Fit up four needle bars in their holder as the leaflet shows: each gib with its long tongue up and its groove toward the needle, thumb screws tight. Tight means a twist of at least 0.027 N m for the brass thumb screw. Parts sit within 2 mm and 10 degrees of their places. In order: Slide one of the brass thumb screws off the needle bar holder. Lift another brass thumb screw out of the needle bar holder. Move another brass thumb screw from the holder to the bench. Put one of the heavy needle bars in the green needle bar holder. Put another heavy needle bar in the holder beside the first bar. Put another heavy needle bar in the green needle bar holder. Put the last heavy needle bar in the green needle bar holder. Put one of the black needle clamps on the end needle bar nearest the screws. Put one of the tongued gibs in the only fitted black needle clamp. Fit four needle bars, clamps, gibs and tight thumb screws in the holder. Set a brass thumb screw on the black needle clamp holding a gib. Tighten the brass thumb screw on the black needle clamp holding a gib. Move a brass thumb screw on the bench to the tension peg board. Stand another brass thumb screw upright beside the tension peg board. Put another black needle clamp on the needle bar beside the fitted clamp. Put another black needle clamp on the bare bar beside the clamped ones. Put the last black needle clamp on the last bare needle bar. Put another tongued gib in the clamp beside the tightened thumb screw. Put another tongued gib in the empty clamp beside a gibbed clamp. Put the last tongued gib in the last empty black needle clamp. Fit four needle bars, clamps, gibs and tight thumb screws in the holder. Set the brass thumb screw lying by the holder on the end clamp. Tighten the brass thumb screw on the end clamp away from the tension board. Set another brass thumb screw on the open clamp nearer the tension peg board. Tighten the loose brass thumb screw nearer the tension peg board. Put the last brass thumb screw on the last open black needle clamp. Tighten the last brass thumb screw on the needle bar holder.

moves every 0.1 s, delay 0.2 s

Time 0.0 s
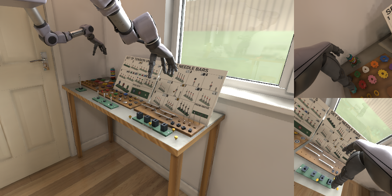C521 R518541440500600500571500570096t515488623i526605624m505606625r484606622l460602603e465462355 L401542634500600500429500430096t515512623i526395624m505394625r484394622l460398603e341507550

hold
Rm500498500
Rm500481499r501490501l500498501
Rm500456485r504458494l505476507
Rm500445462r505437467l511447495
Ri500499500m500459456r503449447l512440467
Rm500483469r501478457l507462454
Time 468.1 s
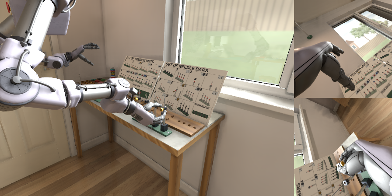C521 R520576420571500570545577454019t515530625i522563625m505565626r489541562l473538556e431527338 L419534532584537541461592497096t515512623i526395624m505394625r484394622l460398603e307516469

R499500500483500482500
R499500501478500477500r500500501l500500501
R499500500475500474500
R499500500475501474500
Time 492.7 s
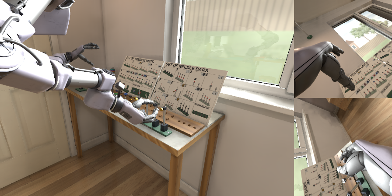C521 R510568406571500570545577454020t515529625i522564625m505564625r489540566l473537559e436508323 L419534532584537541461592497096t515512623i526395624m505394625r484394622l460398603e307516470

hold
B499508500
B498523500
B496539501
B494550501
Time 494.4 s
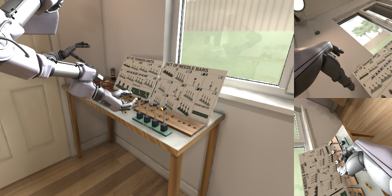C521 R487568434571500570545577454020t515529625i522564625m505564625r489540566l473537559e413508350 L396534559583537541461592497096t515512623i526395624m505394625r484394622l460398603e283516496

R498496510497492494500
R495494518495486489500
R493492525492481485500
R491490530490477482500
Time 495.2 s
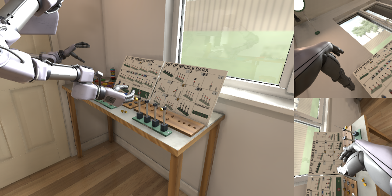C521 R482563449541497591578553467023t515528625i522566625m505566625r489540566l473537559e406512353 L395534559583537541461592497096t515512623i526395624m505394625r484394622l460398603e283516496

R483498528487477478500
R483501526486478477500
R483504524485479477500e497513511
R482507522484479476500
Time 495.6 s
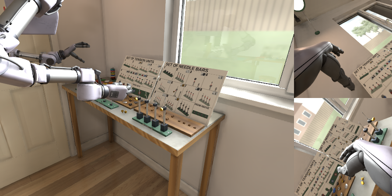C521 R474561461508508599598520491023t515528625i522566625m505566625r489540566l473537559e401518358 L395534559583537541461592497096t515512623i526395624m505394625r484394622l460398603e283516496

R482510520483477474500
R482515518482477474500
R484519516481477474500
R489520514480478474500
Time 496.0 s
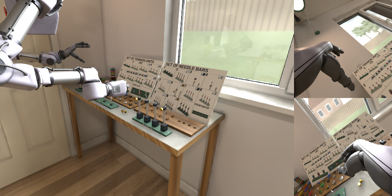C521 R466565471484533593597486521023t515528625i522566625m505566625r489540566l473537559e399524364 L396534559583537541461592497096t515512623i526395624m505394625r484394622l460398603e283516496

R493522511479479475500
R496524509478478475500
R500525506477478476500
R504525504476478476500
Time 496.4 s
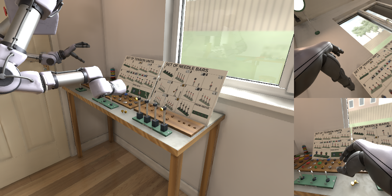C521 R460575476476566571574465557023t515528625i522566625m505566625r489540566l473537559e395533375 L395534559583537541461592497096t515512623i526395624m505394625r484394622l460398603e283516496

R507523502475479479500
R509521500475479481500
R512519499476480484500
R512517500479482487500
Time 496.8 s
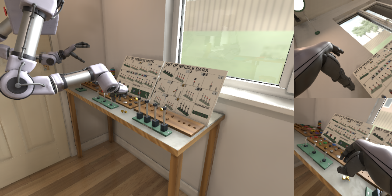C521 R462587476485592537540471587023t515528625i522566625m505566625r489540566l473537559e394543392 L395534559583537541461592497096t515512623i526395624m505394625r484394622l460398603e283516496

R511515502483487491500
R508512502489491495500
R505510502494495497500
R503507500
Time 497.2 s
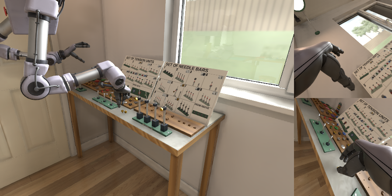C521 R467594475498600506513494599023t515528625i522566625m505566625r489540566l473537559e396549411 L395534559583537541461592497096t515512623i526395624m505394625r484394622l460398603e283516496

R500504500499500500500
R500501500
hold
hold
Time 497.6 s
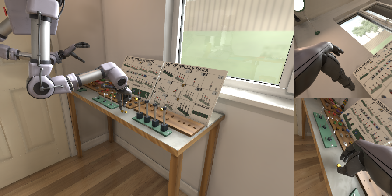C521 R468598475500600500509500600023t515528625i522566625m505566625r489540566l473537559e398550415 L395534559583537541461592497096t515512623i526395624m505394625r484394622l460398603e283516496

hold
R500502500
R500505500
R500507500
R500509500
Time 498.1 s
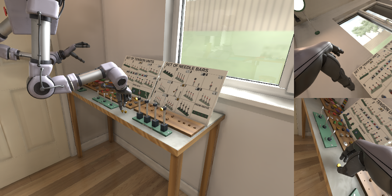C521 R469598475500600500509500600023t515528625i522566625m505566625r489540566l473537559e398550416 L395534559583537541461592497096t515512623i526395624m505394625r484394622l460398603e283516497

R501509501
R501509501
R500507500
R500505500
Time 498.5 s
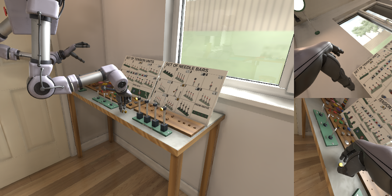C521 R469601476500600500509500600023t515528625i522566625m505566625r489540566l473537559e398550416 L395534559583537541461592497096t515512623i526395624m505394625r484394622l460398603e283516497

hold
R500501500
hold
hold
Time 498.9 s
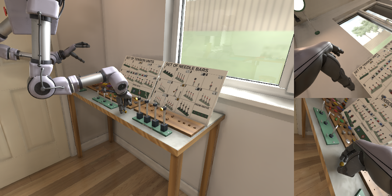C521 R469603476500600500509500600023t515528625i522566625m505566625r489540566l473537559e398550416 L395534559583537541461592497096t515512623i526395624m505394625r484394622l460398603e283516497

Rt500504500i500497500m500497500
Rt500506500i500496500m500496500
Ri500496500m500496500
Rt500504500i500496500m500496500
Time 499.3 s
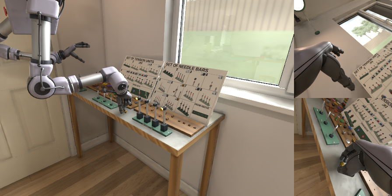C521 R469603476500600500509500600019t515530625i522565625m505564625r489540566l473537559e398550416 L395534559583537541461592497096t515512623i526395624m505394625r484394622l460398603e283516497

Ri500496500m500496500
Rt501504499i500499500m500499500r500500499
Rt501509497i500497499m500497499r500500497l500501498
Rt501512496i500496498m500496498l500500497
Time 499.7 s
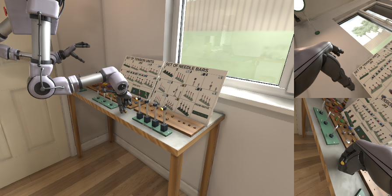C521 R469603476500600500509500600011t515534625i522560625m505560625r489540566l473537559e398550416 L395534559583537541461592497096t515512623i526395624m505394625r484394622l460398603e283516497

Rt501510497r500500497
Ri500494498m500495497r500500497l500500498
Rm500495498r500500497l500500498
Rr500500497l500500498
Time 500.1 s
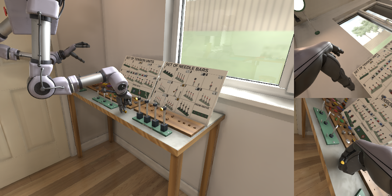C521 R469603476500600500509500600008t515537624i522560625m505560625r489540563l473537556e398550416 L395534559583537541461592497096t515512623i526395624m505394625r484394622l460398603e283516497

Ri500495499r500500497l500500498
R500499500
R500497500r500501498l500501498
R500495500
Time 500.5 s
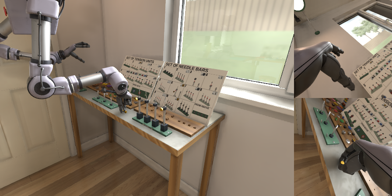C521 R469603476500600500509500600007t515537624i522560625m505559625r489540559l473538554e398550416 L395534559583537541461592497096t515512623i526395624m505394625r484394622l460398603e283516497

R500493500
R500492500t500508497m500496498r500501499l500501499
R500494500
R500496500
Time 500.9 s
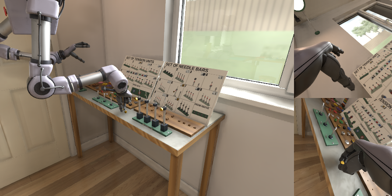C521 R469601476500600500509500600007t515537624i522560625m505559625r488541557l473538552e398550416 L395534559583537541461592497096t515512623i526395624m505394625r484394622l460398603e283516497

Rr500501499l500501499
Rt501510497
hold
hold
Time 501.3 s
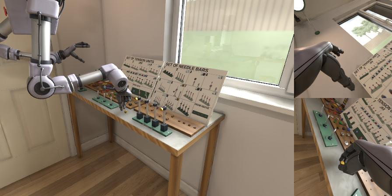C521 R469600476500600500509500600007t515537624i522559625m505559624r488543556l472540551e398550416 L395534559583537541461592497096t515512623i526395624m505394625r484394622l460398603e283516497

R500496499
R498492498
R493488493
R488487488
R485488484
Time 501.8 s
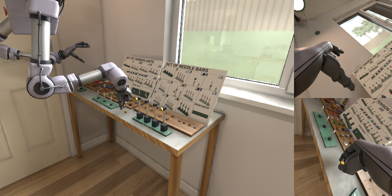C521 R468597475500600500509500600007t515537624i522559625m505559624r488543556l472540551e397550415 L396534559583537541461592497096t515512623i526395624m505394625r484394622l460398603e283516497

R484491483
R486494486
R490496490
R495499495
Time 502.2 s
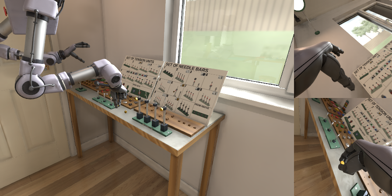C521 R462593469500600500509500600007t515537624i522559625m505559624r488543556l472540551e392547409 L395534559583537541461592497096t515512623i526395624m505394625r484394622l460398603e283516497

hold
R500500500
hold
B501499499
B504492493
B510483484
